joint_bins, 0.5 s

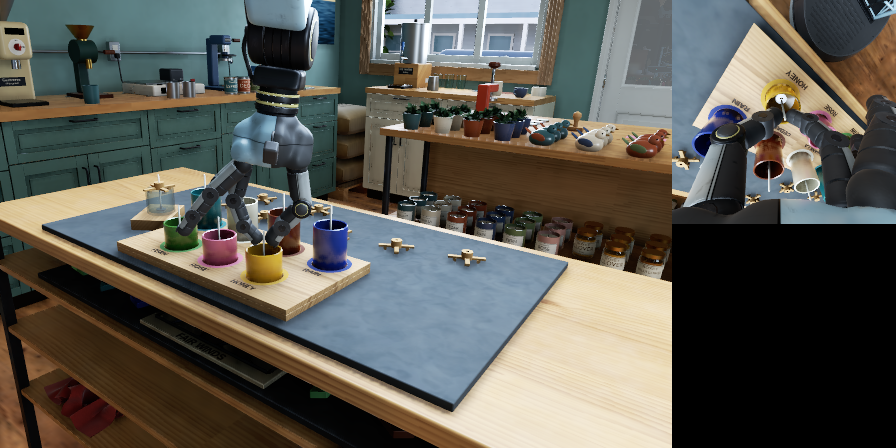R joints 65 46 58 126 128 -45 82, 525 -138 104, -7 8 -99, -60 79 11, 2, tips 0 -14 176, 30 111 168, 0 12 179, -30 111 167. Torso joints 575. Camera -6 -642 365, 77 54 -32, 58 -81 3

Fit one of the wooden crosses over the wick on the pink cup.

132 116 147 112 153 106 121 61 128 115 128 128 138 120 128 141 128 128 138 121 128
